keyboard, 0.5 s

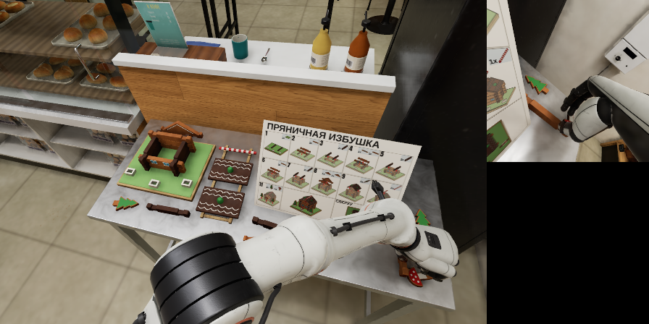R 392 781 240, 7 100 0, 99 -7 -12, 24, tips 21 44 177, 34 89 178, 9 89 178, -14 57 94, -31 56 84. Base. Camera 837, -7 80 60, 100 9 0

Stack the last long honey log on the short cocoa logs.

> a2 w34 i1 e5 j3 z2
